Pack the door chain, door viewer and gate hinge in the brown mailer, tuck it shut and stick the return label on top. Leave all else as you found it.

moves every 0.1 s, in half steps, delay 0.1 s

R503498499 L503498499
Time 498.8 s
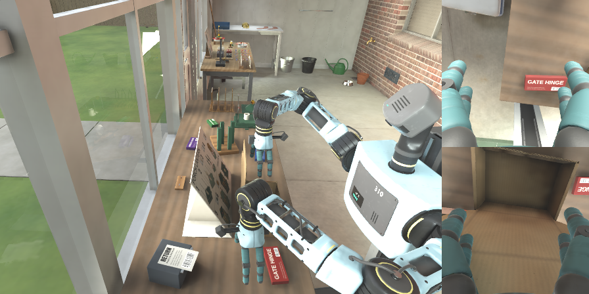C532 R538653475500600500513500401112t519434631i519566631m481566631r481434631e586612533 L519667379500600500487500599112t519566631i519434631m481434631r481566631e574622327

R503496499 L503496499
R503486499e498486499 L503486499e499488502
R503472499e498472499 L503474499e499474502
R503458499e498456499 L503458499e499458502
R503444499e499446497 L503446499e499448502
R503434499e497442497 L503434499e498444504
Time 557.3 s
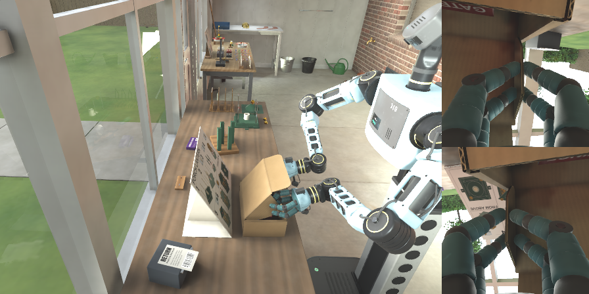C532 R548681498405530507490492401003t519482630i519501627m481506630r481486631e606630562 L548681446405530490513508401000t519513629i519500629m481496629r481510631e608639380

R559482498r500502499
R580474504t500501499r500503499e513502516
R580472515502498496500 L502500501
R547478554506492490500t500503500i500501500m500501500r500502499 Lr500475486
R503484594509486482500t500503501i500510502m500509500r500498500
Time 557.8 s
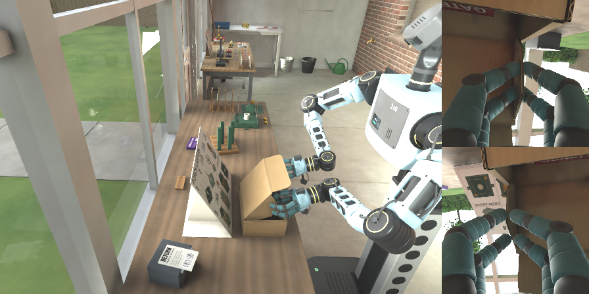C532 R559678499405530506491492401002t519483629i519502627m481506630r481488630e608630565 L548681446405530490513509401000t519513629i519500629m481496629r481510631e608639380

R461480613509480471500t500501502i500512503m500509501r500496501
R431464606506478464500i500511503m500508501e555376604
R409440569498476458500i500507502e539378574 L501500503
R397422530491478453500t500499500
R389416492484478448500
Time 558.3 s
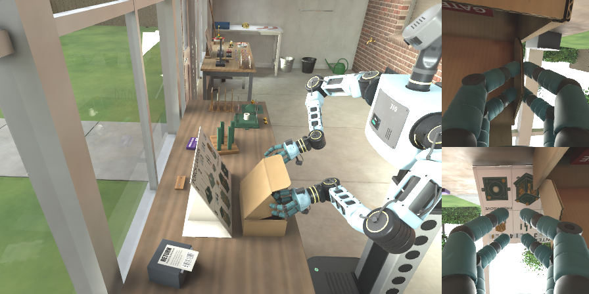C532 R552673517413549497502498400012t519485631i519513630m481515631r481485631e617611584 L548681446405530490513508401000t519513629i519500629m481496629r481509630e608639380

R390422462480478442500r500499500
R404448427474480437500
R423476398471482434500
R443504375469486433500
R456522368471488434500
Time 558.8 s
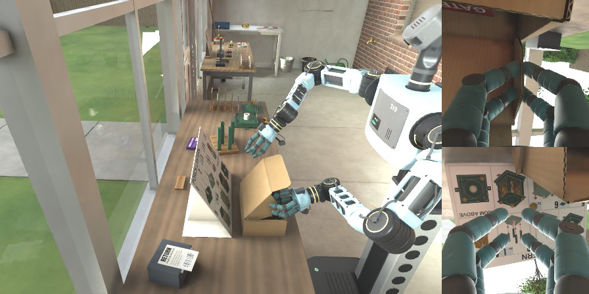C532 R530662507444579475513479403015t519484631i519515631m481516631r481484631e603594576 L548681446405530490513508401000t519513629i519500629m481496629r481509630e608639380

R465532363470488436500
R469540362472488437500
R473544364472488437500
R483548372473490439500
R509548404479492455500
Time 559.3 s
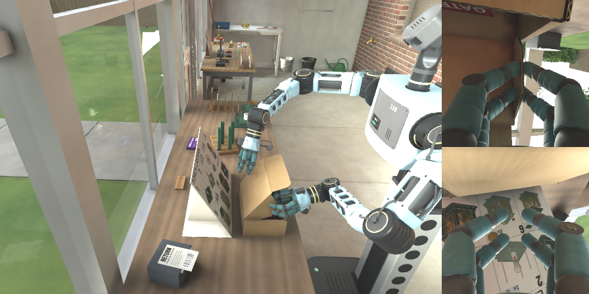C532 R522668479484588456506456410015t519484631i519515631m481516631r481484631e587603548 L548681446405530490513508401000t519513629i519500629m481496629r481509630e608639380

R532544442485496472500e492538439
R536532476
R524518495
hold
hold
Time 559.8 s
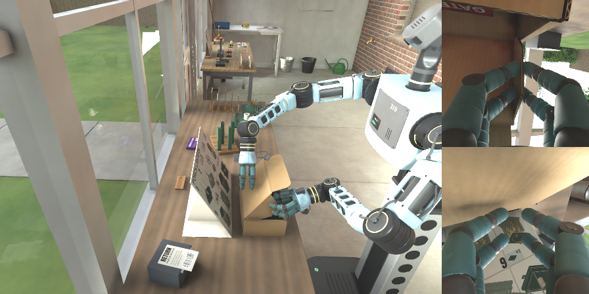C532 R526675469500586448500448414015t519484631i519515631m481516631r481484631e586607541 L548681446405530490513508401000t519513629i519500629m481496629r481509630e609639380

hold
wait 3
R503500503
hold
hold
hold
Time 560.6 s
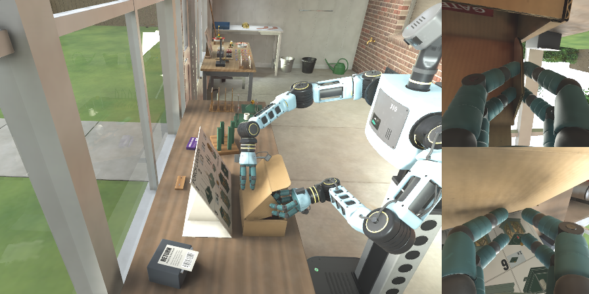C532 R526676469500586448500448414015t519484631i519516631m481516631r481484631e586608541 L548681446405530490513509401000t519514630i519499630m481495630r481510631e609639380

Lt500491496i500513492m500513493r500481490
Rt499500501i500501501 L502500501t500497499i500505498m500505498r500493497
Lt500501500i500499500m500499500r500501500
Lt500503500i500497500m500497500r500503500
L502500501
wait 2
R504498502t501499499 L504498502
L508496501
L533490505
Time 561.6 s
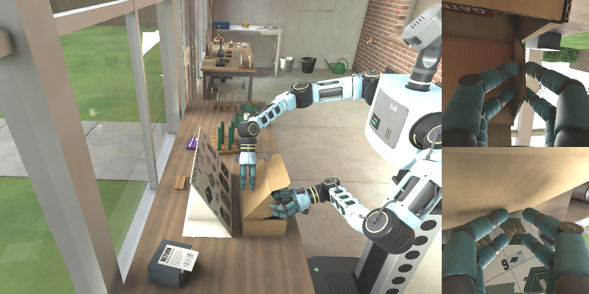C532 R526676470500586448500448414016t518484631i519516631m481516631r481484631e586608541 L548681446405530490513508401005t518517630i519496629m481492630r481513631e609639380

L558482506
L581474503500502500500
Rt500499501 L582472490499504497500
L550476451495508491500t500497500e517468436
L511484409490514483500i500490501m500494501r500502500e519432400
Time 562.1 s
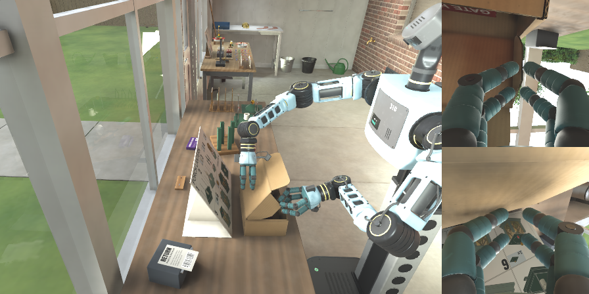C532 R526675470500586448500448414016t519485630i519516631m481516631r481484631e586607541 L560677446405531491512508401004t518517630i519496629m481492630r481513631e612639376

R506502500 L469480384487514469500t500499501i500489501m500493501e518400382
R509504499 L447470381486512455500t500501501i500490501m500493501r500503500e518386393
R513506499t500498501 L427446408483500441500e492392430
R514508502 L420428442484490429500e458408476
R516508502t501497501 L428412481485486420500
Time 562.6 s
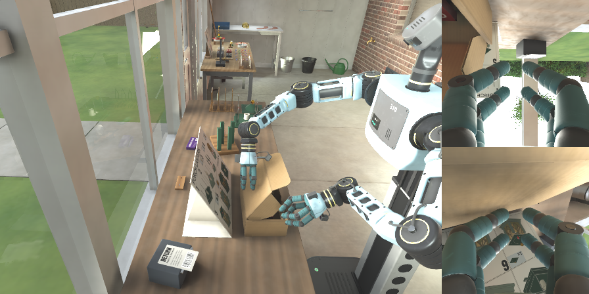C532 R527676469500586448500448414015t518485631i519516631m481516631r481484631e587608542 L553672425417555493506496400014t518515630i519485631m481485631r481516631e613619357

R516510504 L451408515489486416500
R516508504 L499414549498494424500
R514508502t500497501 L545426574507500434500
L583442588515506448500
L598454594517508457500
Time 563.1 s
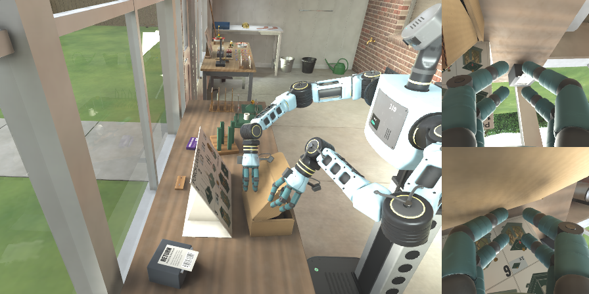C532 R529678470500586448500448414016t519484631i519516631m481516631r481484631e587608544 L549657430455588487507489401015t518515631i519484631m481484631r481516631e599611366

L598468600517508468500
L588480609516506481500
L565502621513504501500
L544522632508504523500i500498501
L524538637504502538500
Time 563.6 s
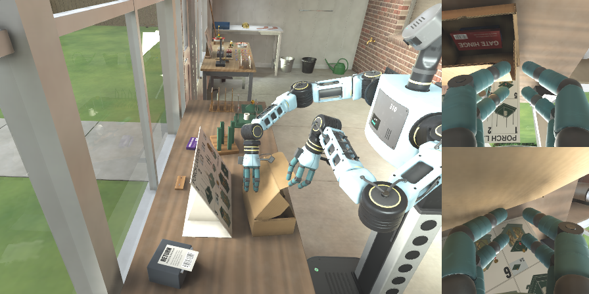C532 R530678469500586448500448414018t519483632i519516631m481516631r481484631e587608544 L565652449469595498501498400012t518515631i519487630m481484631r481516631e593614376

Rt500501500 L513544633502502544500i500495502e466524620
L508532596501500535500i500497501
L506518554i500499500
Lt500500501
Rt500501499 L501504503
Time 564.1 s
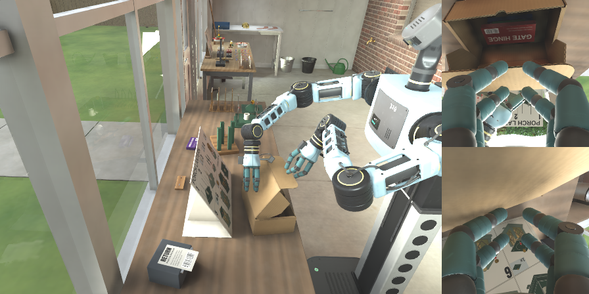C532 R530678470500586448500448414017t519483632i519516631m481516631r481484631e587608544 L568658472448586499501499400016t518516631i519483631m481484631r481516631e586618397

Lt500500501
hold
hold
Lt500501500
R505496498500498500500 L502502501
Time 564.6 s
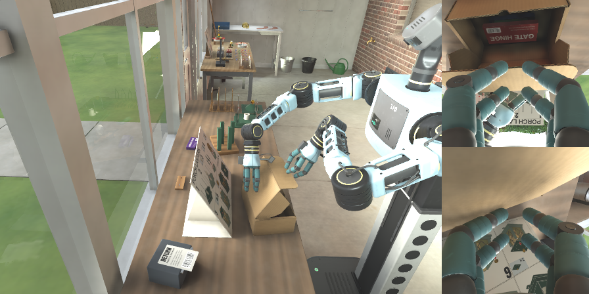C532 R530678470500586448500448414016t519484631i519516631m481516631r481484631e587608544 L568658472447585499501500400016t519516631i519484631m481484631r481516631e586618397

R512484492500486500500 L507510503502486501500
R523470486500474500500 L517522507502476501500
R535462484500474500500 L523532507501476503500
R543464485 L527538507498484504500
R538476492 L528540505498494506500
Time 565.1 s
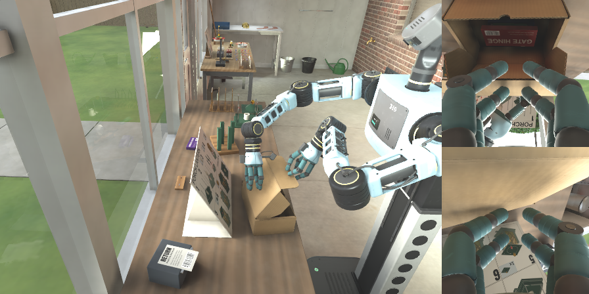C532 R534673467506586449511448415016t519484631i519516631m481516631r481484631e587607545 L571663473447585494512500401016t518516631i519484631m481485631r481516631e587622401

R530492495 L526542504500498506500r500500501
R524504499 L523544503500500506500m500499501
R519510501 L521544502500500506500
R519510501e501498507 L519546501499500508500
R519512501 L516548502499500508500
